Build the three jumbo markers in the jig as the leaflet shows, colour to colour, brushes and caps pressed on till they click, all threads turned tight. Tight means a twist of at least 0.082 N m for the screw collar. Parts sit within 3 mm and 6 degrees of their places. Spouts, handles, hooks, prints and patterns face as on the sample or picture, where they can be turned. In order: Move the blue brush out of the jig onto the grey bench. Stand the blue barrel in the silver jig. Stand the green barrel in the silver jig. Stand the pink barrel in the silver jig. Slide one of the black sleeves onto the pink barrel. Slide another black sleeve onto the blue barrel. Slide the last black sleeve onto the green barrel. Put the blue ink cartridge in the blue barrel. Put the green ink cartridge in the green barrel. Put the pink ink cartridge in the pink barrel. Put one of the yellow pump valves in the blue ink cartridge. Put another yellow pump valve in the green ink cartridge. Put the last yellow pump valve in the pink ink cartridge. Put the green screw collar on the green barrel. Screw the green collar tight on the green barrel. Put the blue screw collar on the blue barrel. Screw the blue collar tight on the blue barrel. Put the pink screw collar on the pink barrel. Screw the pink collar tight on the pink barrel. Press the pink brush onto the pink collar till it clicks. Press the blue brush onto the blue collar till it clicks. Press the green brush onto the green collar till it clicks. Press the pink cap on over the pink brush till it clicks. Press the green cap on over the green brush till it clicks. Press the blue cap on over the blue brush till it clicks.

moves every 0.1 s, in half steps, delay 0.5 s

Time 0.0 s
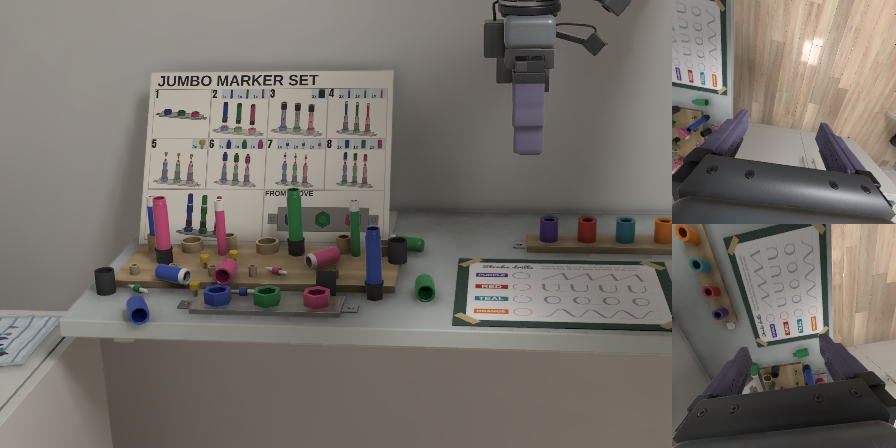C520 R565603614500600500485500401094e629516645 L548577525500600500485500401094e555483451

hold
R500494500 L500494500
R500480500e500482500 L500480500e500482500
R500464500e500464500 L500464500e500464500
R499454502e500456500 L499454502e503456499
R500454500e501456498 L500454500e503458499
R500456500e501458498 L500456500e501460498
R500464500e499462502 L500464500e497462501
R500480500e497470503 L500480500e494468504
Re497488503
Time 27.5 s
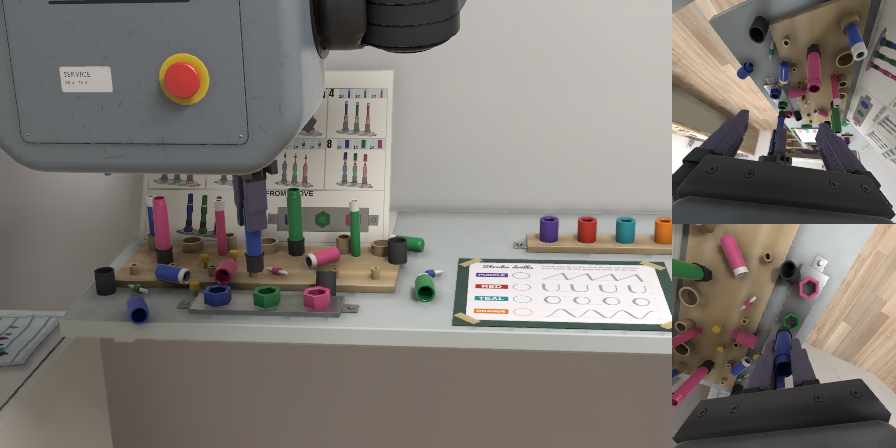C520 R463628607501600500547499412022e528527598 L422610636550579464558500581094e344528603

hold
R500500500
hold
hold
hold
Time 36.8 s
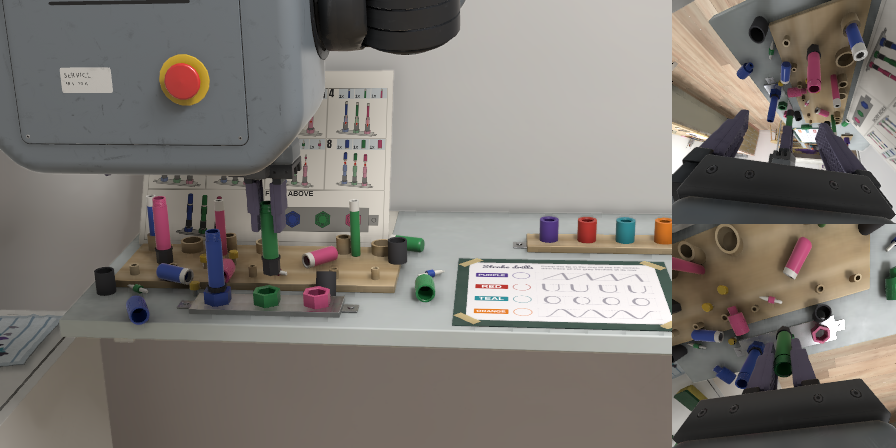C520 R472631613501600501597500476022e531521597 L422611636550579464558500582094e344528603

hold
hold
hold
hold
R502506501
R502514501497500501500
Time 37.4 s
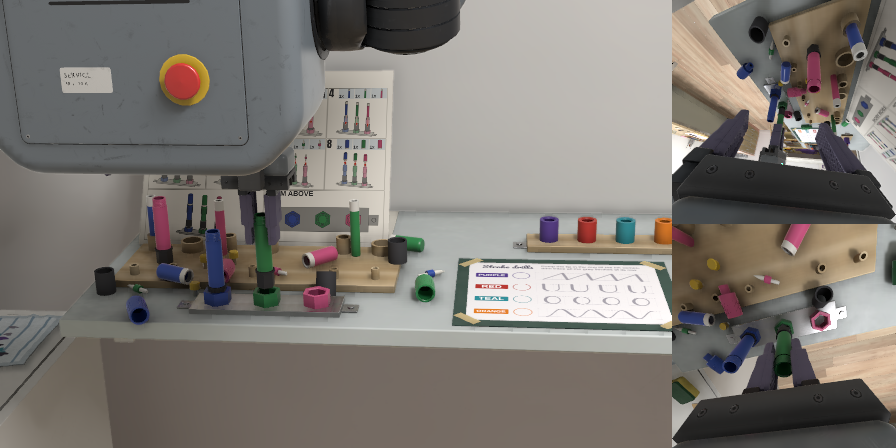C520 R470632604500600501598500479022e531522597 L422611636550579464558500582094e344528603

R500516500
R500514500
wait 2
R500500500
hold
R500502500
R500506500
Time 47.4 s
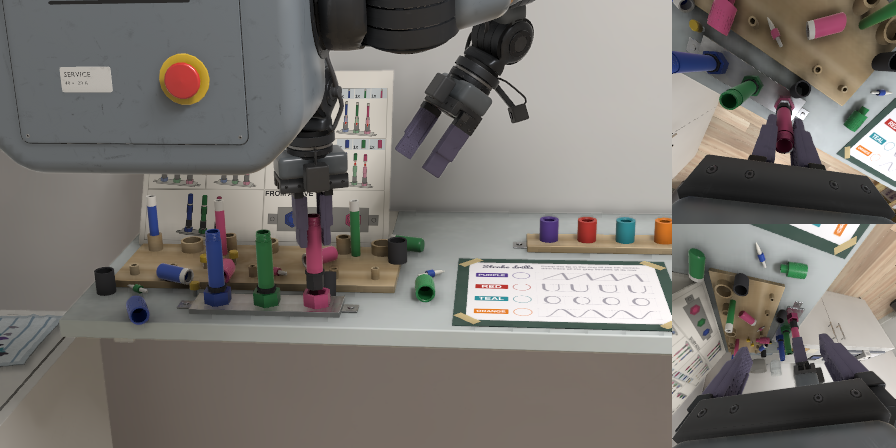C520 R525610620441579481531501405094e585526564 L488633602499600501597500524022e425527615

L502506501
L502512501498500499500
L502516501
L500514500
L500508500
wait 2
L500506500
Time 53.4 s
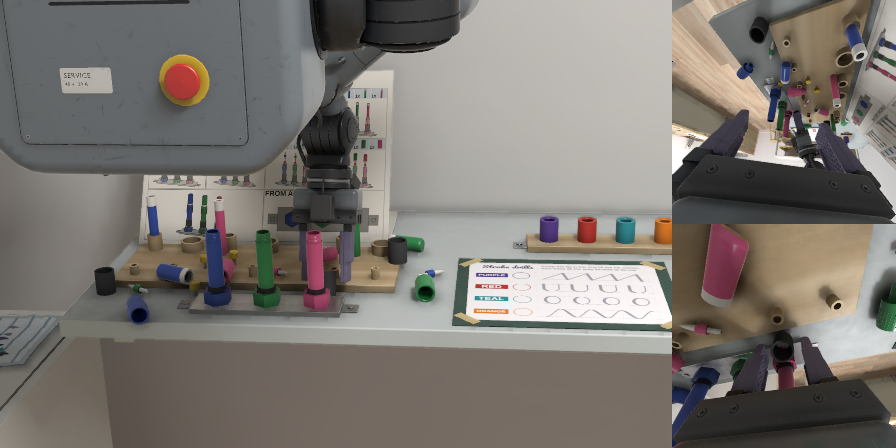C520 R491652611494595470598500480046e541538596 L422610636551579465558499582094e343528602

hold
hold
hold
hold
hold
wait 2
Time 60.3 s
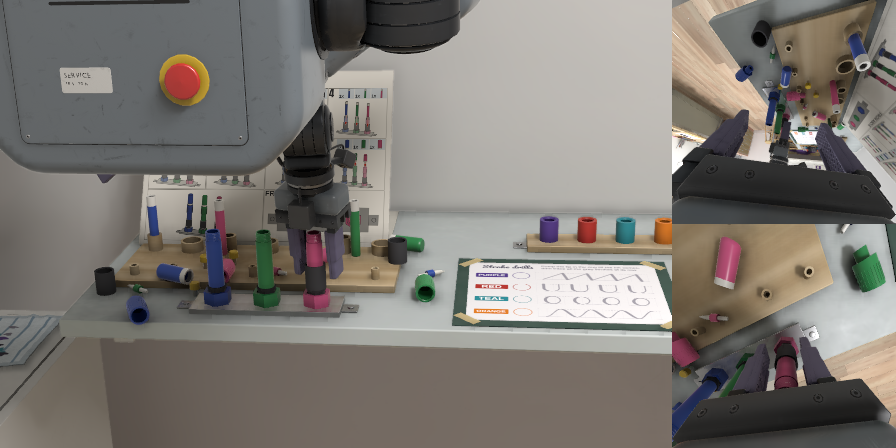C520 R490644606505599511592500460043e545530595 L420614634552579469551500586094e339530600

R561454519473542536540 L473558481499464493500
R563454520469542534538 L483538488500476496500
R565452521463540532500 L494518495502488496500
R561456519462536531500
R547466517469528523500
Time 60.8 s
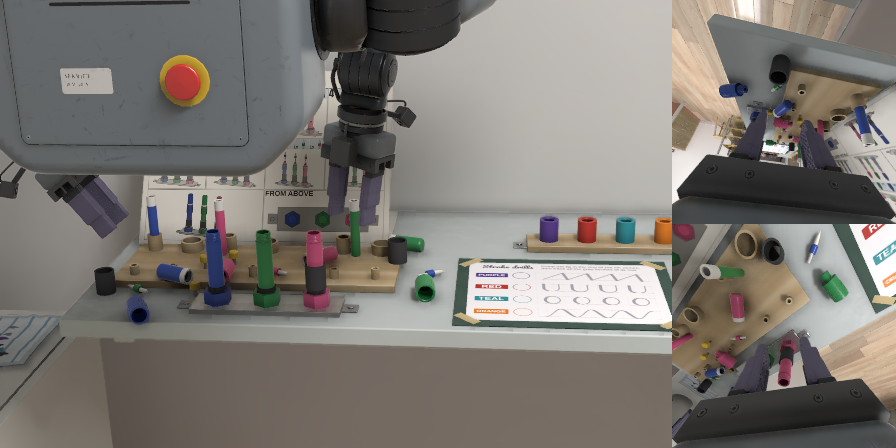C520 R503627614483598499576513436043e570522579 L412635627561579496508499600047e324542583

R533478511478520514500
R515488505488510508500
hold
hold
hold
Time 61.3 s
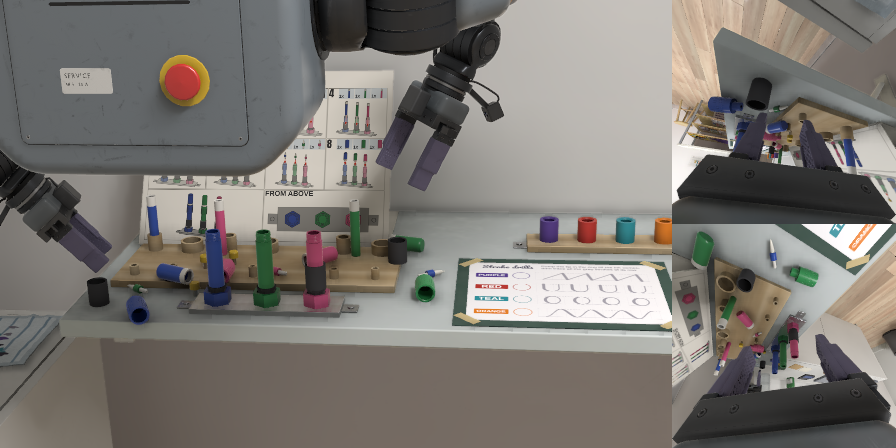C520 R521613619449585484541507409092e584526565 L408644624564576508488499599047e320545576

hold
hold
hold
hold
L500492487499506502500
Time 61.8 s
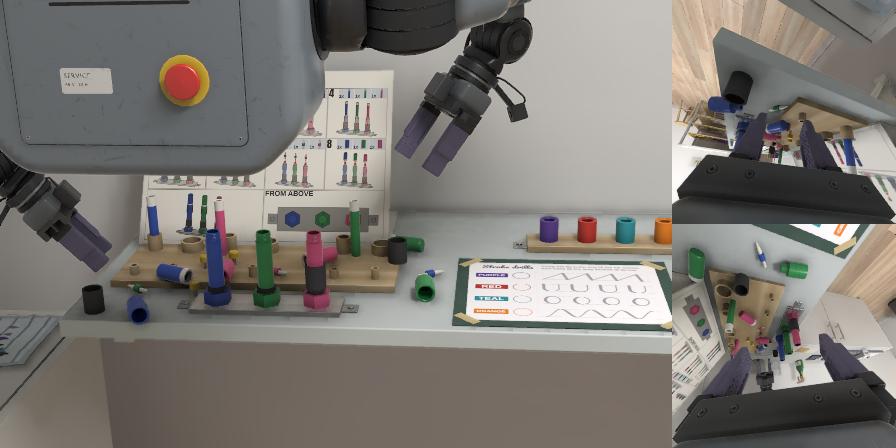C520 R525610621442579480532500405094e584526565 L408644624564576508488499599047e321545576

L499486469499514502500
L498490442499526502500e493486490
L496498423497534501500
L496508437498528499500
L499516458498518499500
L500510480500508500500
L500502496
hold
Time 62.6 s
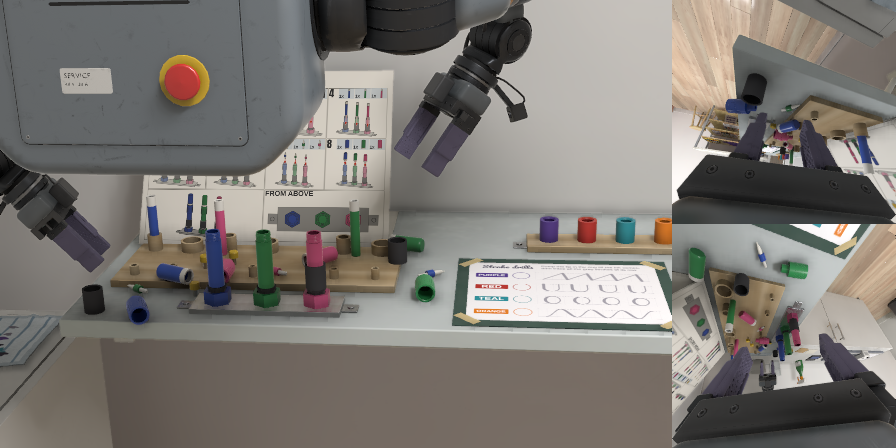C520 R525610621442579480532500405094e584526565 L408642617564577501499500600047e319543574

hold
hold
hold
hold
L500512500
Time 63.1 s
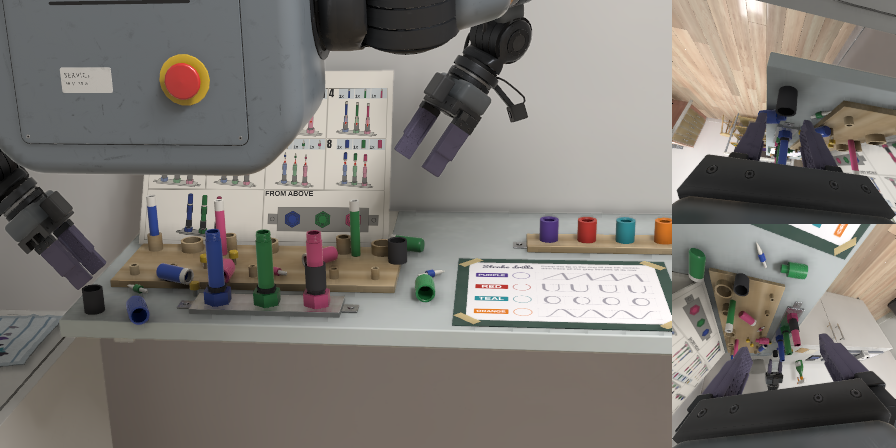C520 R525610621442579480532500405094e584526565 L407644607563577491514500599047e319544573

L500524500
L500534500
L500538500
L500534500
L500526500
L498514499
L500504500
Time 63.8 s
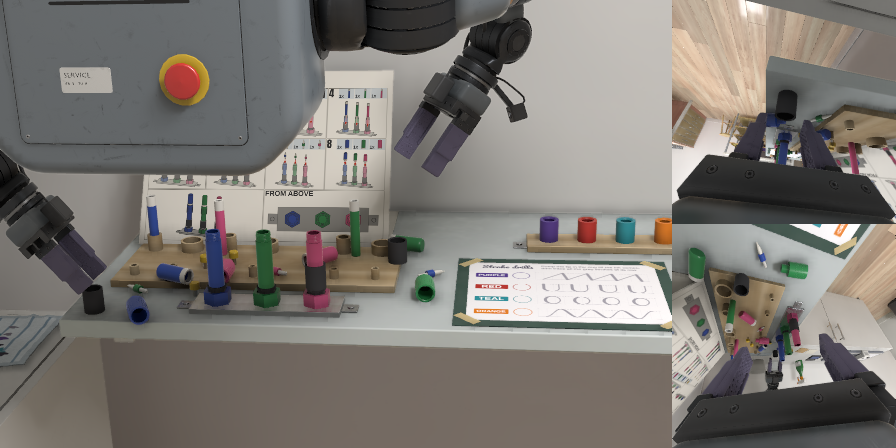C520 R525610621442579480532500405094e584526565 L407647607563577491514500599047e320545574

hold
L500500500500502500473
hold
hold
hold
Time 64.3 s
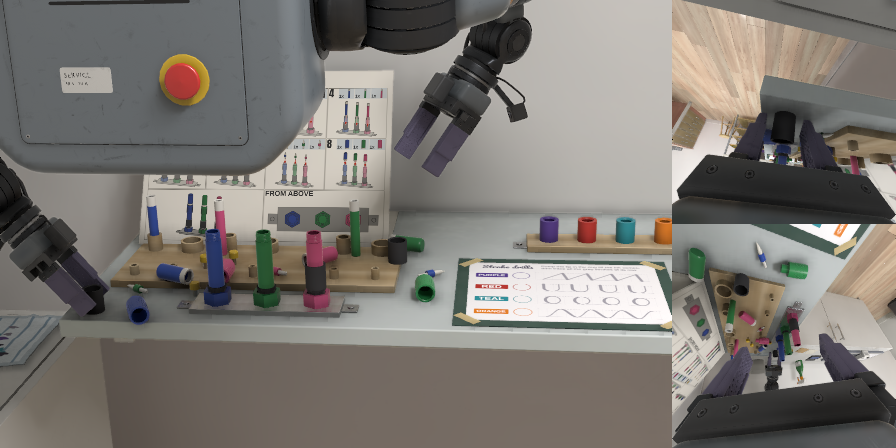C520 R525610621442579480532500405094e584526565 L408655607563577491514500599047e322548578

hold
hold
hold
hold
L500500500500498500490
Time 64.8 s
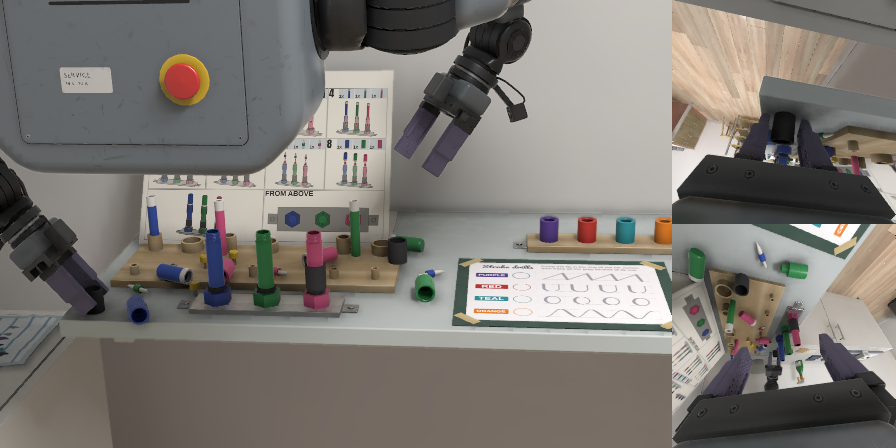C520 R525610621442579480532500405094e584526565 L407655607563577490515500599041e322548578

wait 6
L503484499500502500500
L507464499
L526444501500504500500
L548430500500508500500
L562428500500512500500e513478528
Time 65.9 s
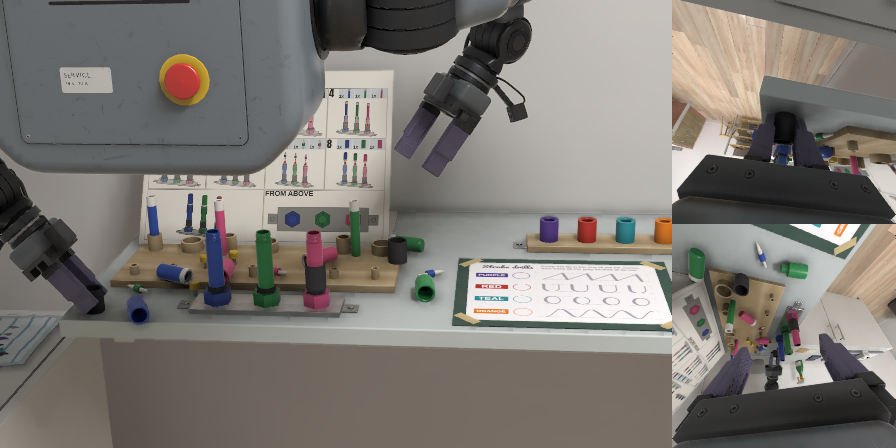C520 R525610621442579480532500405094e584526565 L407655607563577491514500599028e322548578

L566430500500512500500
L568432500500512500500
L569434499500514500500
L573440498500514500500
L580450499500514500500
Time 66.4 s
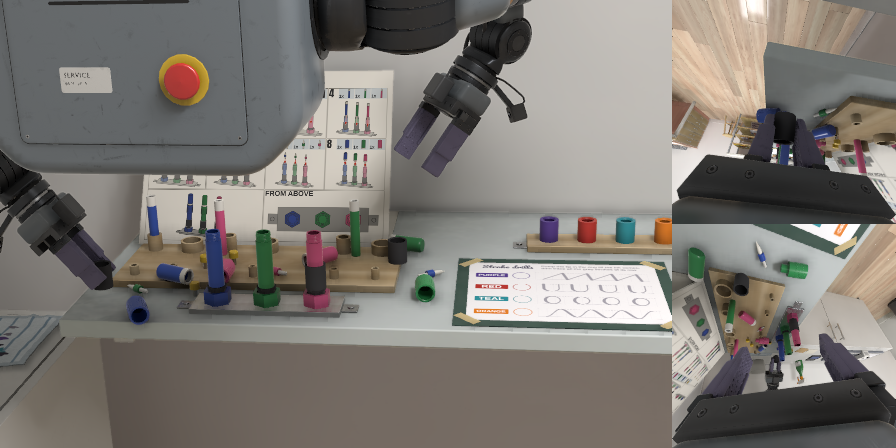C520 R525610621442579480532500405094e584526565 L413643607563577489518500598028e321545577

L584476499498514499500
L584500499498514499500
L569512499501512498500e563504555
L544514500501508498500e542500533
L517510501e521506516
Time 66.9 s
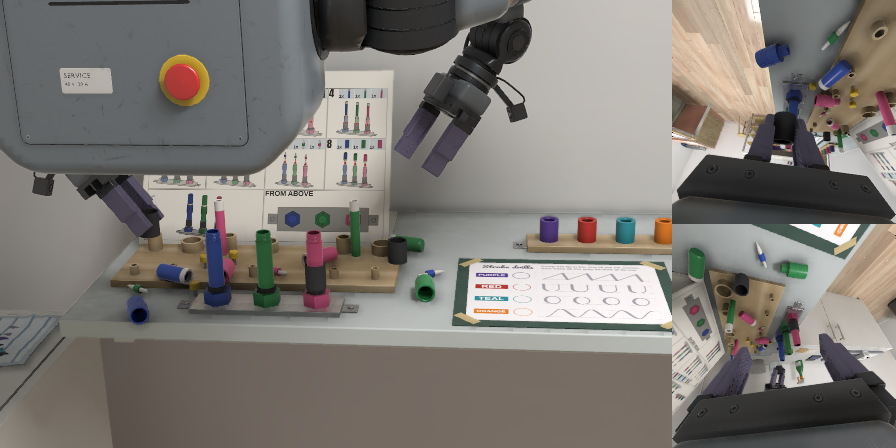C520 R525610621442579480532500405094e584526565 L433625607560577481530500595028e329540589

L504504500
L500500500500500500500
hold
hold
hold
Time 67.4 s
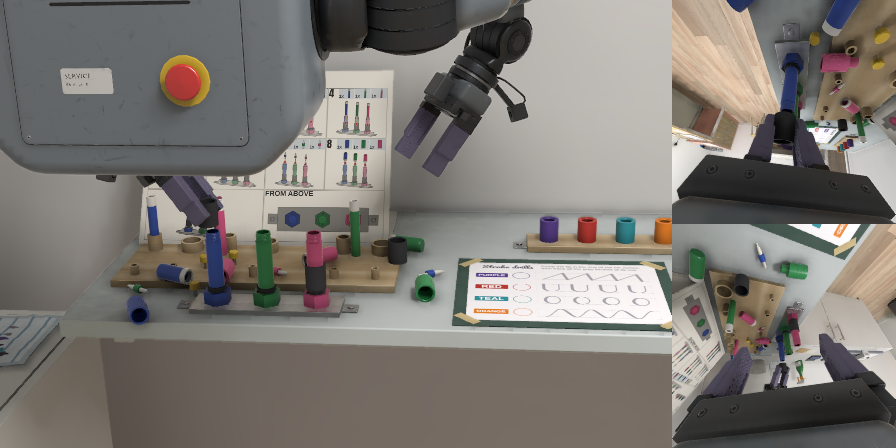C520 R525610621442579480532500405094e584526565 L452623607558577474541500591028e345540604

hold
hold
L499508497
L499518497501500498500
L500522500
L500522500
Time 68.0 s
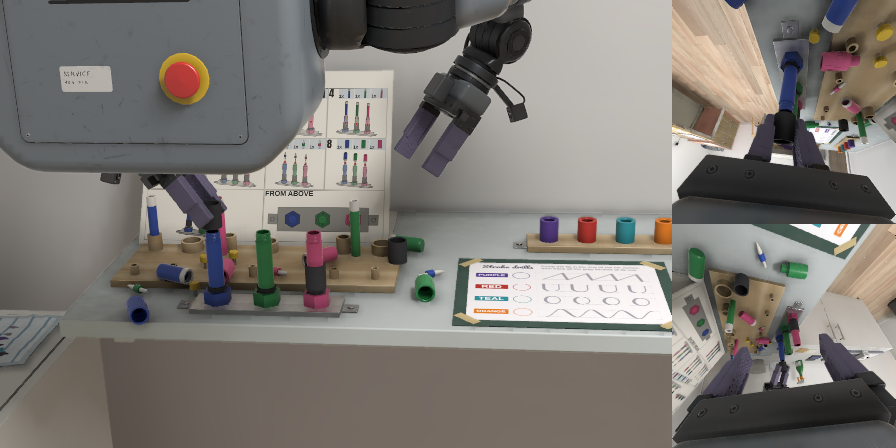C520 R525610621442579480532500405094e584526565 L453624607558577474541500591028e346541605

L500522500
L498524499
hold
L498512499
hold
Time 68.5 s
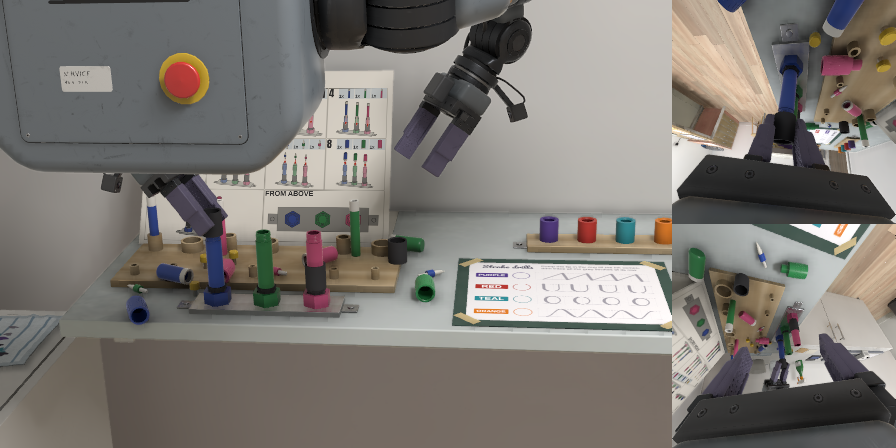C520 R525610621442579480532500405094e584526565 L453627606559576474541499591028e346542605

hold
L499518497501506503500
L499532497501512503500
L498544499501518503500
R501500498 L497550497501522503500
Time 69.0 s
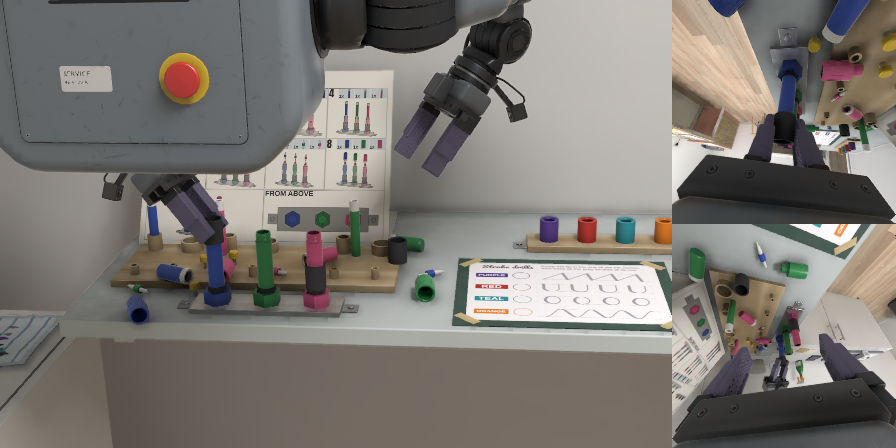C520 R525610621442579480532500405094e584526565 L453630607559576474541499591028e346544605

L499552497501522503500
L499550497501520503500
L496542498501514503500
L496534498
L499530497501502503500
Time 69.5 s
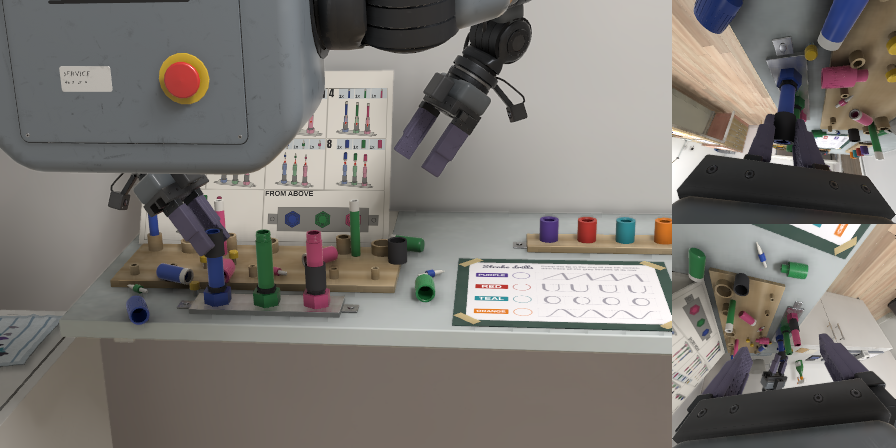C520 R525610621442579480532500405094e584526565 L453634607557576469549499587028e350546607

L499526497
hold
L496512498
Le502500501
hold
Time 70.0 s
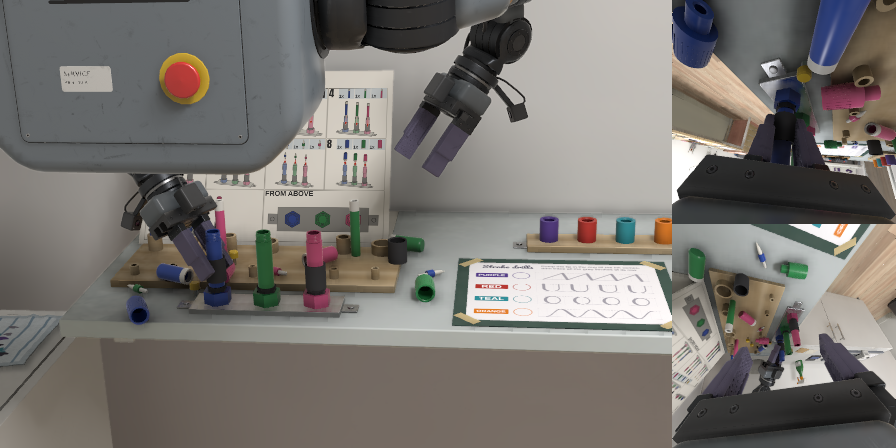C520 R525610621442579480532500405094e584526565 L453645606551577461562499578028e357549611

hold
L498506499
L500500500500500500515
hold
hold
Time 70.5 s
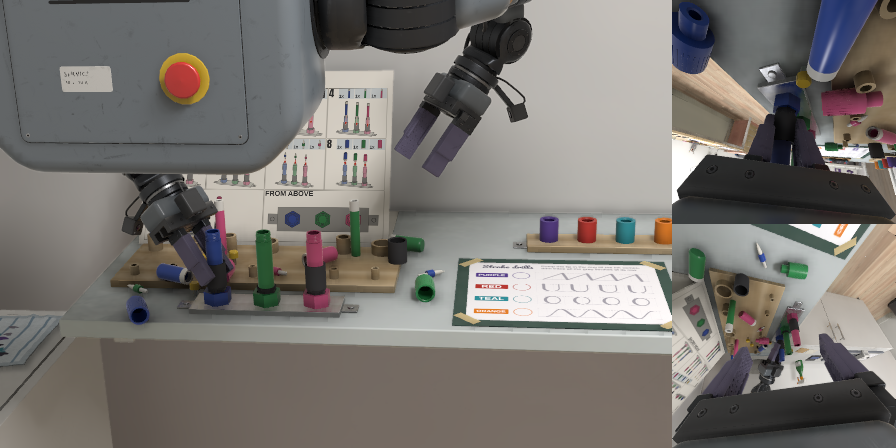C520 R525610621442579480532500405094e584526565 L453646606551577460562499578028e358550611

hold
L500498500
hold
hold
hold
R497512505499506493460 L486492511
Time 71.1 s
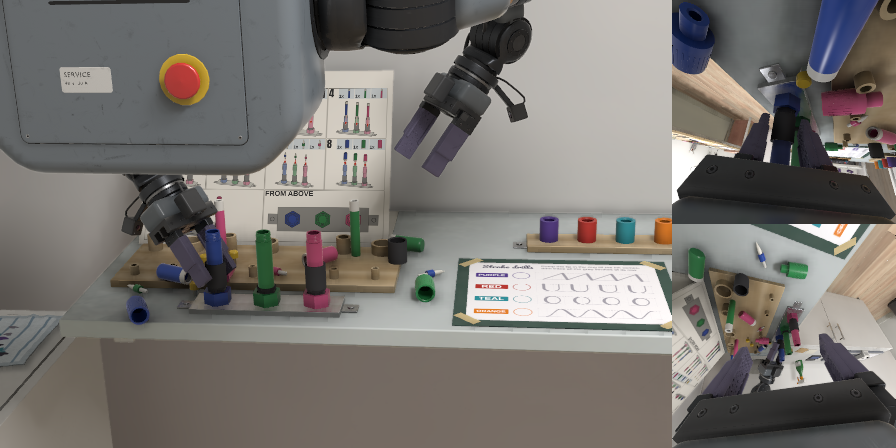C520 R525610621442579480532500405094e584526565 L453646606551576460562499578040e358550611

R494526513496514485460 L469480523
R490542522494522475460 L456460535
R489556528494528464500e470506537 L451440544499498502540e466452487
R488562532494534460500e463506542 L449430549501496503540e467446485
R488562532496536461466 L448428551501498503540
R490562531500538462500 L448430551501498503540
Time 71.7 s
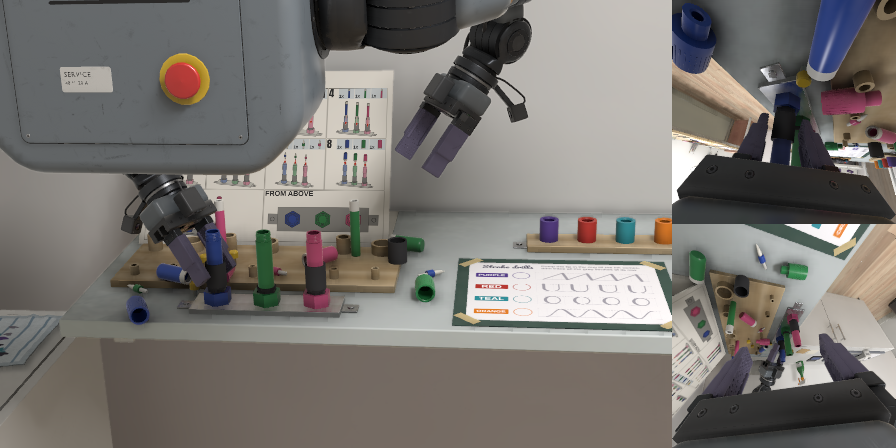C520 R525611621443580481530499405094e584526565 L452645607551576460562499578043e357549611

R489562533502538461500 L447432553501496503534
R488560532504538462500 L446434555
R488556530507536466500 L446440555499498502500
R494542523507528475500 L458454544501496503500
R496528514506520483500 L471470529
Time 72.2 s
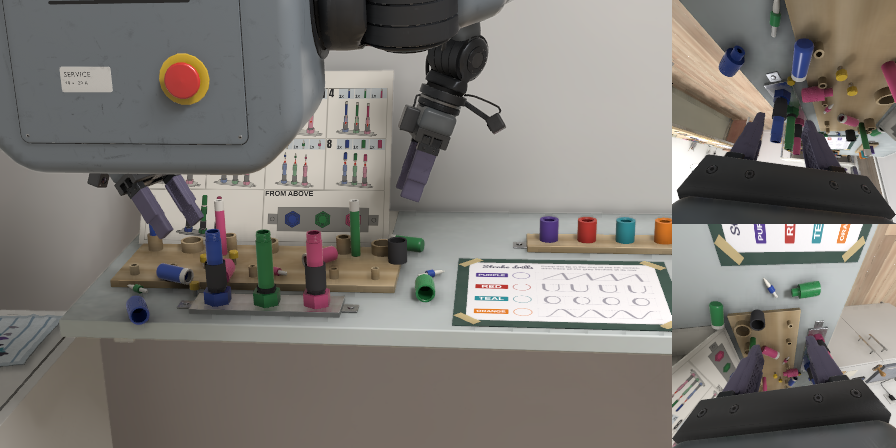C520 R522626629467594489500488401052e576529575 L438629619551578462561499579060e348537607

R499514506502510490500 L487488514
hold
hold
L500500500
hold
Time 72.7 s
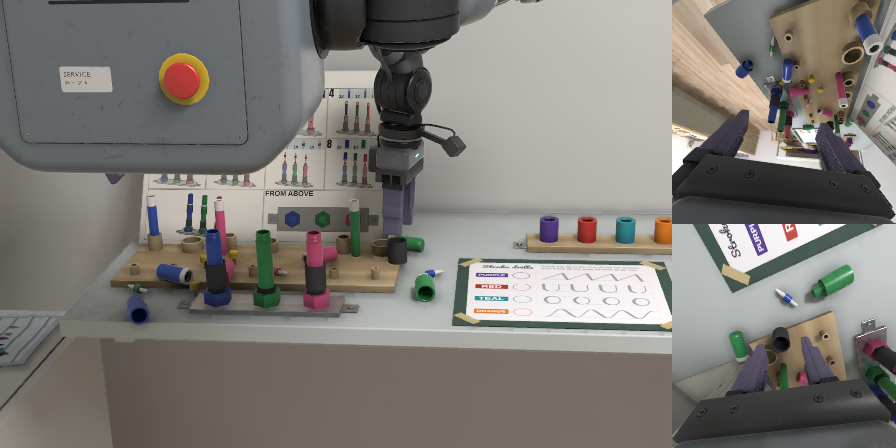C520 R519642637496600499465498407047e561536587 L424612634550579465558500582094e343528603

hold
hold
hold
R500518500
R501534498499500502500e495516502
R499540497e491520505
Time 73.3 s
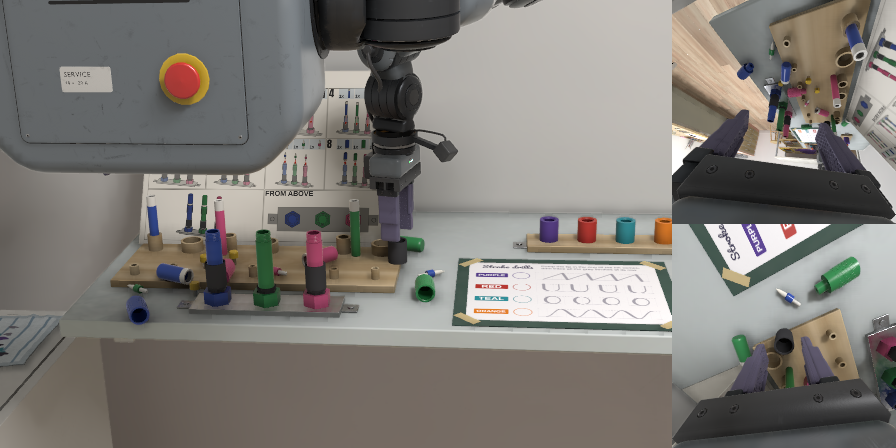C520 R519643638501600500460500408047e559537588 L422610636550579465558500582094e343527603

R500536500e493520501
R502522501e495512502
hold
R500500500
R498500499500500500473
hold
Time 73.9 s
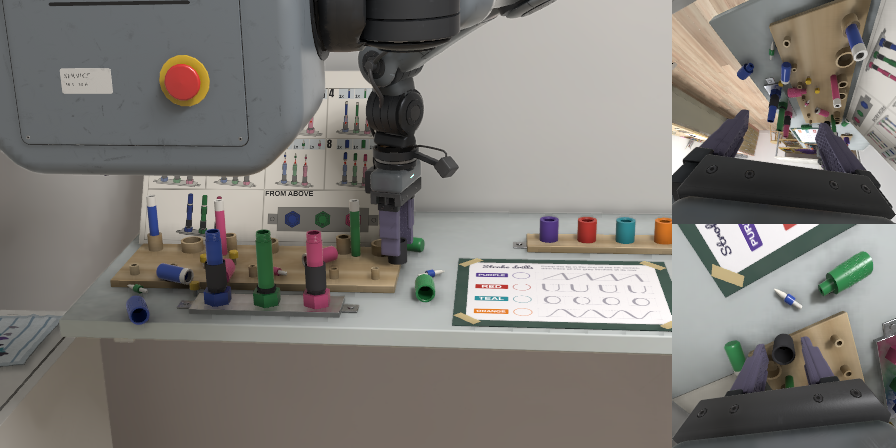C520 R519650638500600500460500408047e558540589 L422610636550579465558500582094e343527603

hold
hold
hold
hold
hold
hold
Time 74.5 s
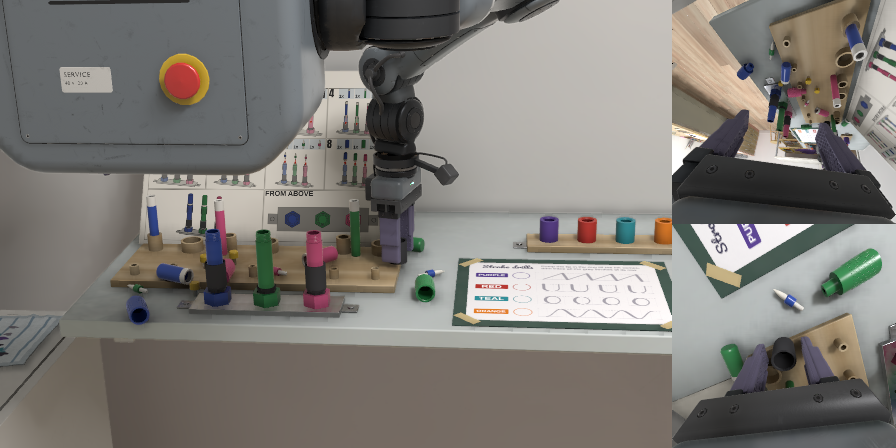C520 R519652638500600500460500408047e557542589 L422610636550579465558500582094e343527603

hold
R500500500500500500490
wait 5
R500484500
R498464499
R486442492500492500500
R469432477500480500500
R450440464500468500500
R435452455500458500500e489460506
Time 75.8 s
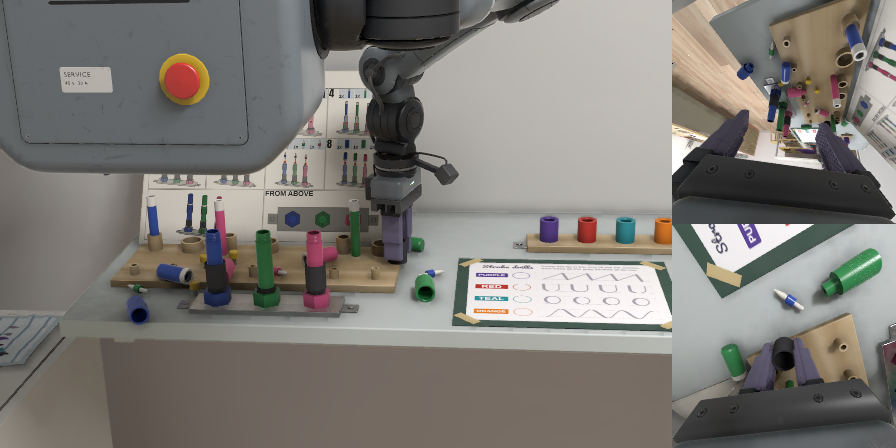C520 R519652638500600500460500408028e557542589 L422610636550579465558500582094e343527603

R428458451498456499500e480464511
R427462453498456499500e473466512
R428462451498454499500 Le503498499
R429462450500454500500
R426468451499454502500
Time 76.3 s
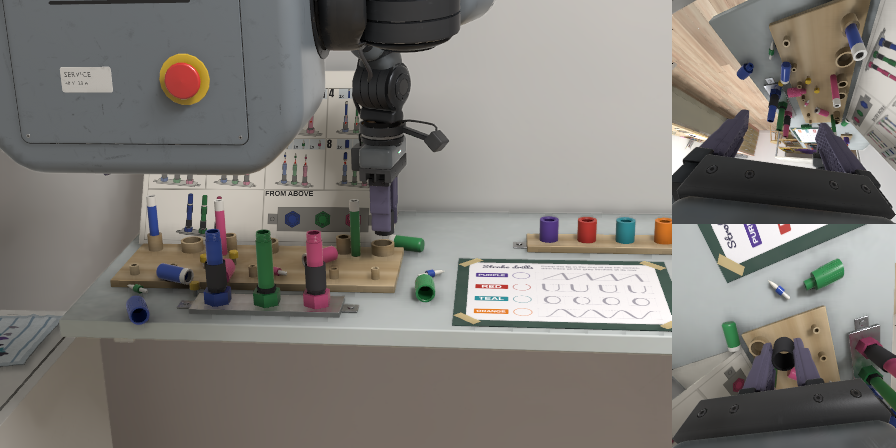C520 R512637633500600501474500403028e559533588 L422610636550579465558500582094e343527603

R423478447497454501500
R423490447500452500500
R426502451500454500500
R442506463500466500500
R461506475499478502500
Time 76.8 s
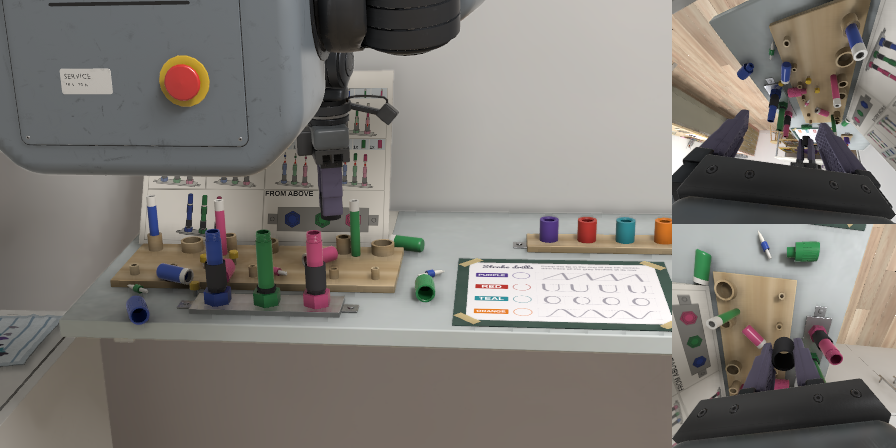C520 R494627621500600500514500401028e551523591 L422610636550579465558500582094e343526603

R482504487499488502500
hold
hold
hold
hold
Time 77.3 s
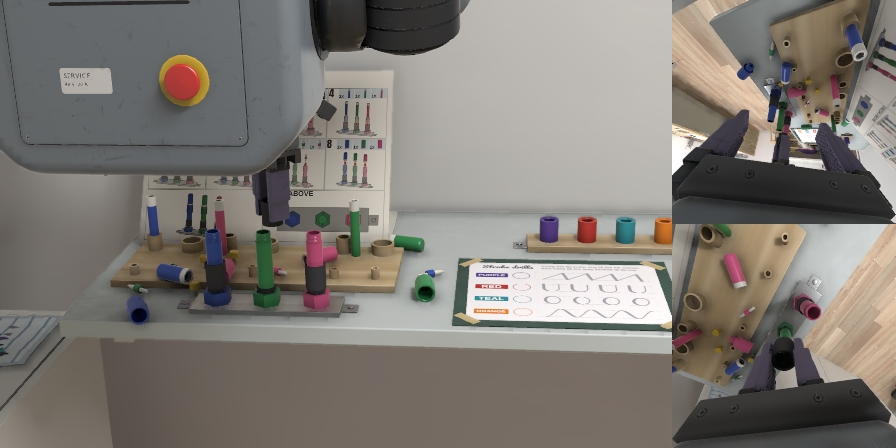C520 R474624607500600500555500416028e537522596 L422610636550579465558500582094e343526603

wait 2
R500508500
R500518500499500497500
R499522502
R499520502
R501522498
R501522498
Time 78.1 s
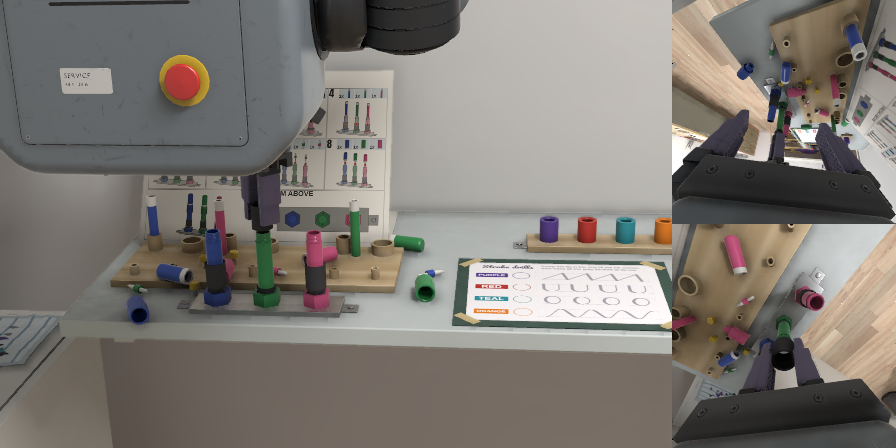C520 R470624604500600500561500421028e536522596 L422610636550579465558500582094e343526603

R500516500
R500510500
hold
hold
R501516498500494500500
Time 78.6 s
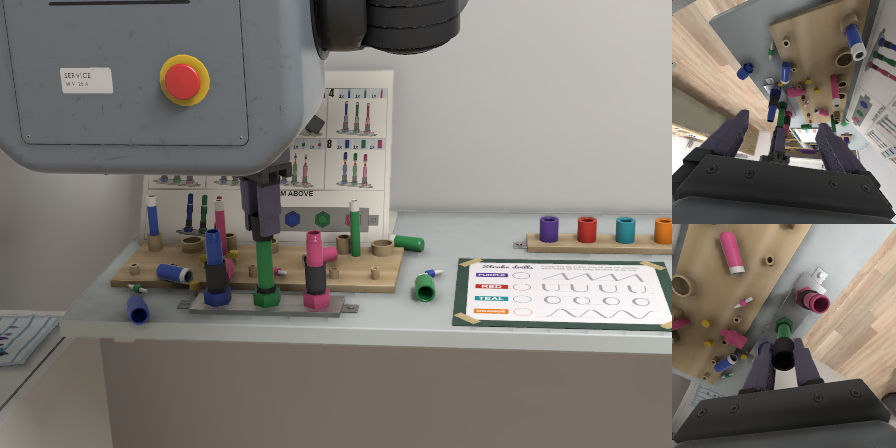C520 R470629605501600499561499421028e534525597 L422610636550579465558500582094e343526603

R501530498500486500500e492510503
R501540498500480500500e489516504
R501548498500478500500e491520505
R501550498502478501500
R500548500502478501500
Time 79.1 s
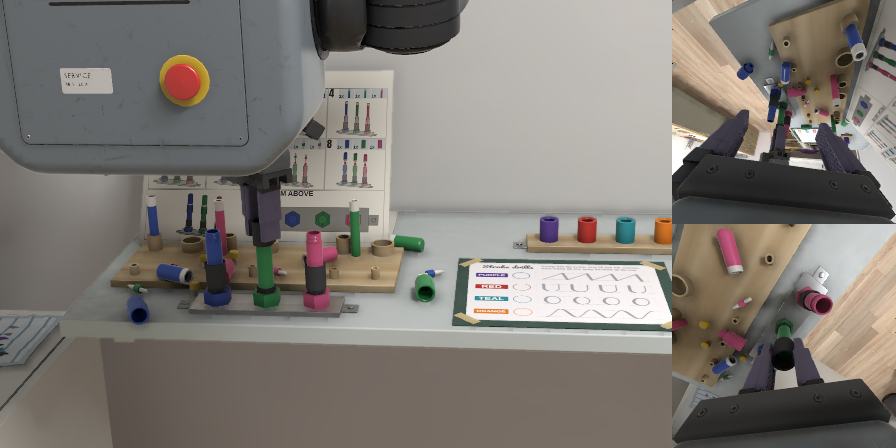C520 R470631605501600499561499421028e534526597 L422610636550579465558500582094e343526603

R501540498500486500500
R501532498500494500500
R501528498
R501524498
R501516498
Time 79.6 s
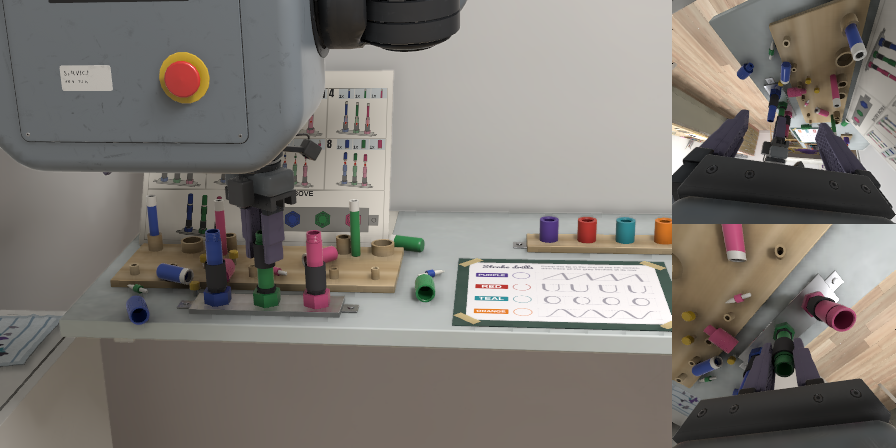C520 R470640604501600500574499433028e531530598 L422610636550579465558500582094e344526603

hold
hold
R500506500
R500500500500500500516
hold
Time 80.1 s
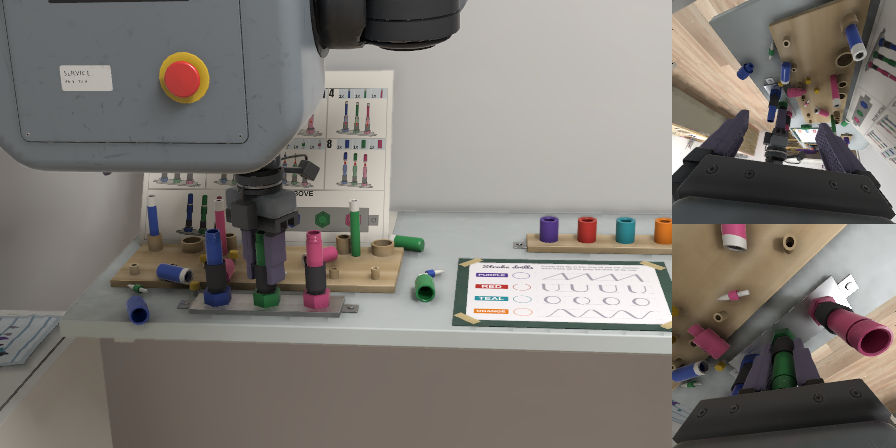C520 R470647604501600500578499438028e530535599 L422610636550579465558500582094e344526603

R499498502
hold
hold
hold
hold
hold
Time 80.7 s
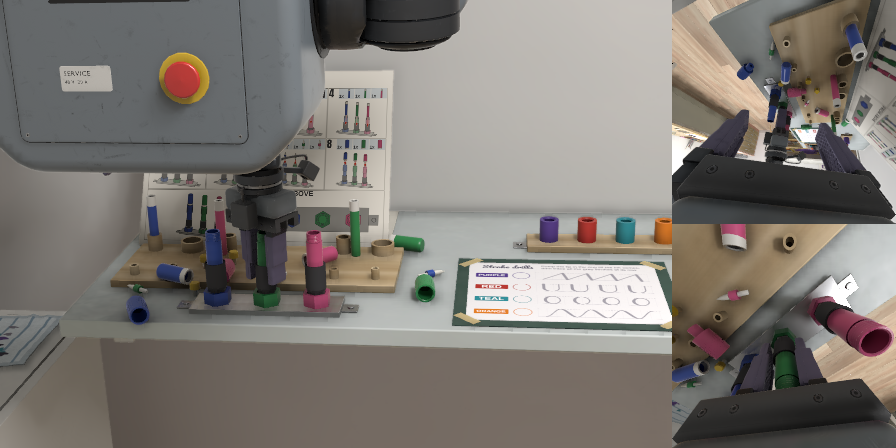C520 R470647604501600499578499438039e530535599 L422610636550579465558500582094e343526603

hold
hold
hold
hold
hold
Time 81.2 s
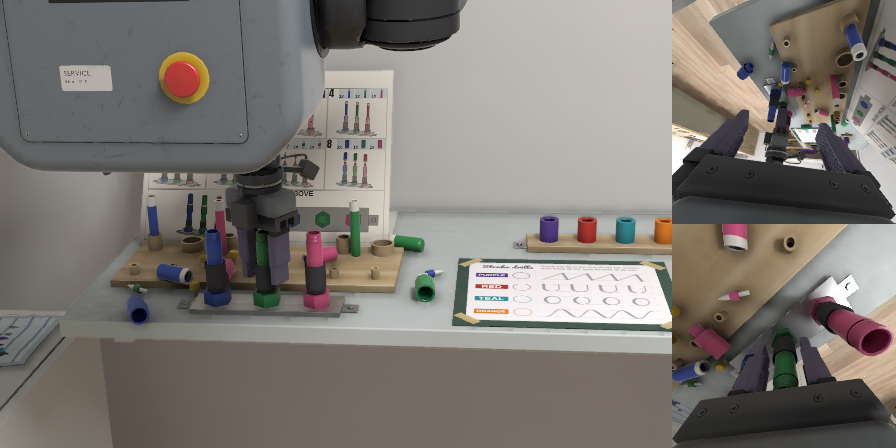C520 R470646605501600500578499438044e530534599 L422610636550579465558500582094e344526603

hold
hold
hold
hold
hold
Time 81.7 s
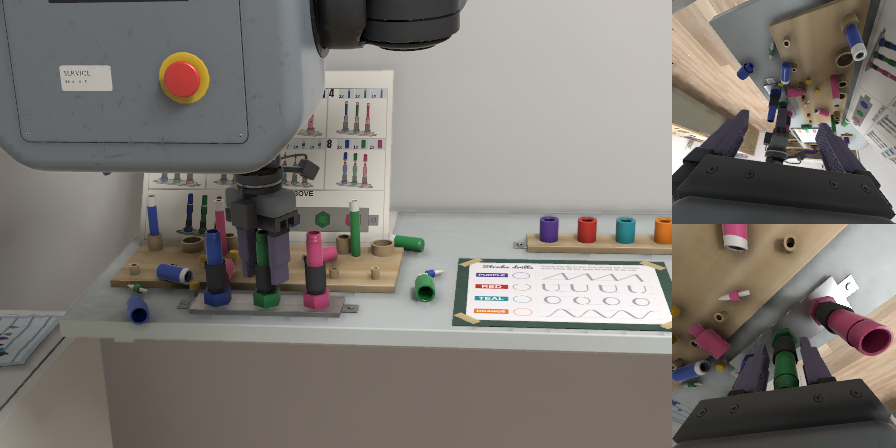C520 R470646605501600500578499438044e530534599 L422610636550579465558500582094e344526603

R500484500 L500512515507500510460
R500462500 L498524532515502520460
R502434501 L499538555524502533460
R504416500e519440491 L496550571533504544460
R515416505498504504500e540444485 L496554580536504547460
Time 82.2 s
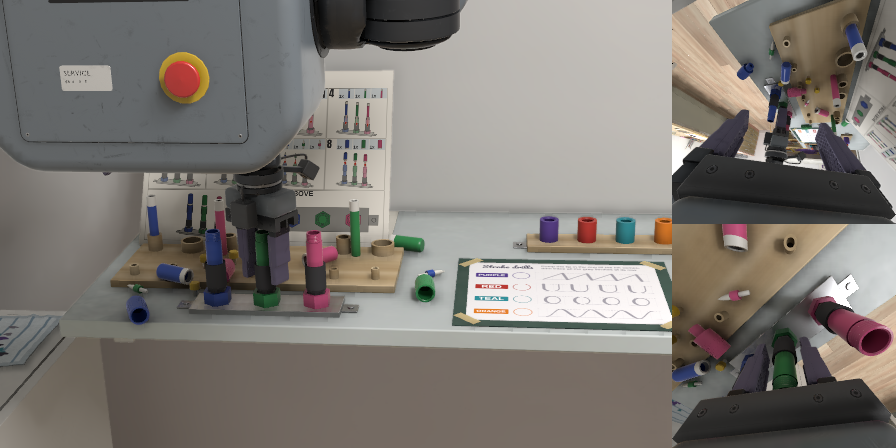C520 R470646605501600500578499438044e530534599 L422610636550579465558500582094e344526603

R531428510495510511500e566454475 L495550577534504546470
R554448516492516518500e603478463 L498538561529504538500
R577466520489522524500e627498448 L499526541521502525500
R582476522487524527500e623506438 L497512521511502514500
R583478525486524526540 L499504506
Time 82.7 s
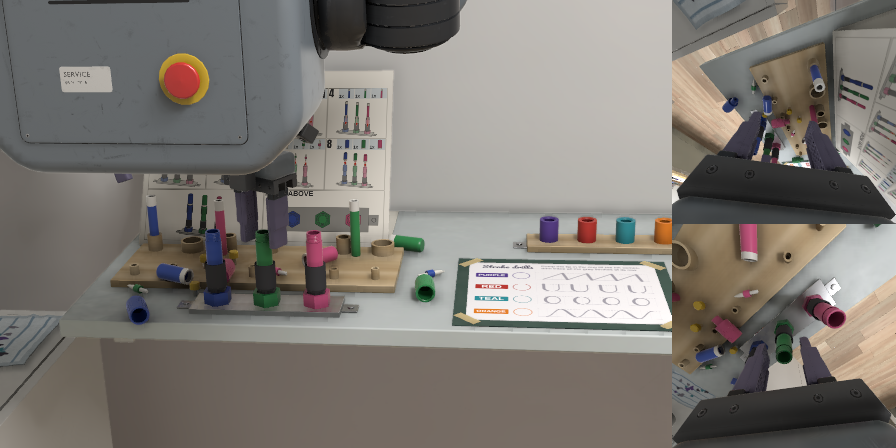C520 R471630605500600500578500438044e533525598 L421620649525595482560500580056e355523610

R583476525484526526540
R584476523484524526540 L500500500
R586478524482524525540
R585482526480524524540
R583484525478522523536
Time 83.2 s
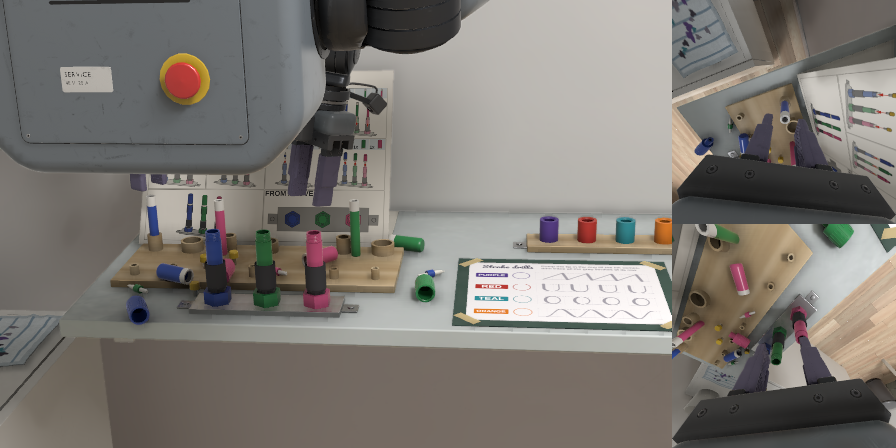C520 R489619610479597493564508424044e561520586 L420628661499600500562500578033e373522617

R580486523479520521500
R564490518484516517500e508504488
R542496513488510512500e503500497
R519498507
hold
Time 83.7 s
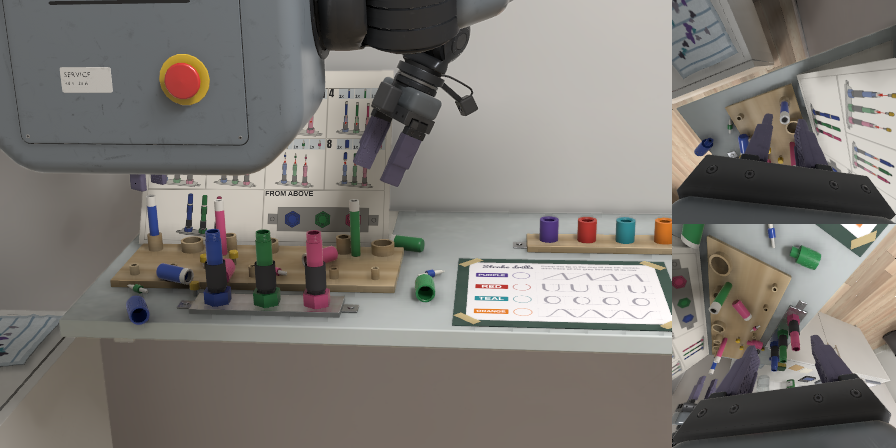C520 R510613616456588485544507411072e582524568 L420628661499600501562500578033e373522617

R500500500500500500500
hold
hold
hold
hold
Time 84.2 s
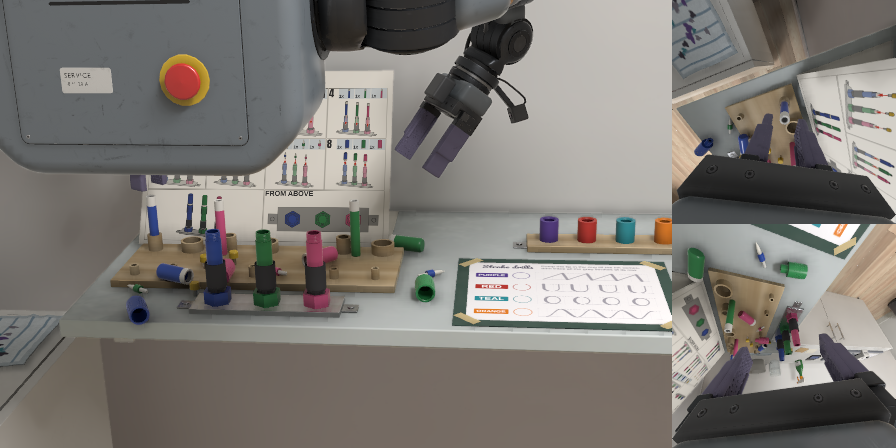C520 R525610620442579480532500405094e585526565 L420628661499600501562500578033e373522617

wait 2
L500512500
L499524502
L500530500e498530504
L500526500e497532503
L500516500500498500500
hold
L500500500
